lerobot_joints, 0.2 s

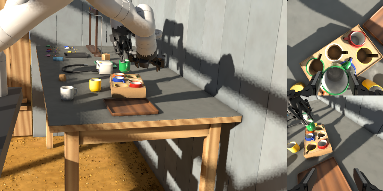R joints -26 52 -50 76 -13 43 71, 690 -119 184, 24 73 -64, 92 -38 -9, 72. L joints 10 36 7 77 -15 56 42, 657 222 151, 20 -17 -96, -63 -78 0, 54. Camera 347 -1595 502, 21 94 -28, 98 -20 5
{"right_j1.pos": -25.9, "right_j2.pos": 52.1, "right_j3.pos": -49.6, "right_j4.pos": 76.3, "right_j5.pos": -13.4, "right_j6.pos": 43.1, "right_j7.pos": 71.1, "right_grip.pos": 85, "left_j1.pos": 9.7, "left_j2.pos": 35.7, "left_j3.pos": 6.8, "left_j4.pos": 76.6, "left_j5.pos": -15.4, "left_j6.pos": 56.2, "left_j7.pos": 41.7, "left_grip.pos": 63}

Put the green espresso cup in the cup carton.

{"right_j1.pos": -25.9, "right_j2.pos": 52.1, "right_j3.pos": -49.6, "right_j4.pos": 76.3, "right_j5.pos": -13.4, "right_j6.pos": 43.1, "right_j7.pos": 71.1, "right_grip.pos": 85, "left_j1.pos": 10.4, "left_j2.pos": 37.2, "left_j3.pos": 10.1, "left_j4.pos": 73.9, "left_j5.pos": -15.4, "left_j6.pos": 56.5, "left_j7.pos": 34.0, "left_grip.pos": 47}
